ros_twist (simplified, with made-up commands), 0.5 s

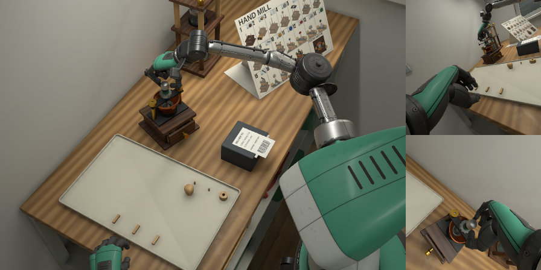R 617 -435 1047, 2 -3 -100, 98 -20 3, 18, tips 16 23 106, 17 70 108, 6 43 74, -10 40 66, -22 39 60. L 564 85 968, 1 -55 -83, -41 76 -51, 16, tips 15 -32 124, 21 -62 125, 4 -62 125, -13 -63 122, -28 -65 109. Base. Camera 256 473 2004, 16 -61 -78, -97 -25 -1

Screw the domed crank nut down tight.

right_twist: {linear: {x: 0.001, y: 0.004, z: -0.002}, angular: {x: -0.01, y: 0.02, z: 1.81}}
right_gripper: {position: 0.018}
right_thumb: {thumb_x: 0.000, thumb_y: 0.000, thumb_z: 0.000}
right_index: {index_x: 0.000, index_y: 0.000, index_z: 0.000}
right_middle: {middle_x: 0.000, middle_y: 0.000, middle_z: 0.000}
right_ring: {ring_x: 0.000, ring_y: 0.000, ring_z: 0.000}
right_little: {little_x: 0.000, little_y: 0.000, little_z: 0.000}
left_twist: {linear: {x: 0.000, y: 0.000, z: 0.000}, angular: {x: 0.00, y: 0.00, z: 0.00}}
left_gripper: {position: 0.016}
left_thumb: {thumb_x: 0.000, thumb_y: 0.000, thumb_z: 0.000}
left_index: {index_x: 0.000, index_y: 0.000, index_z: 0.000}
left_middle: {middle_x: 0.000, middle_y: 0.000, middle_z: 0.000}
left_ring: {ring_x: 0.000, ring_y: 0.000, ring_z: 0.000}
left_little: {little_x: 0.000, little_y: 0.000, little_z: 0.000}
cmd_vel: {linear: {x: 0.000, y: 0.000}, angular: {z: 0.000}}
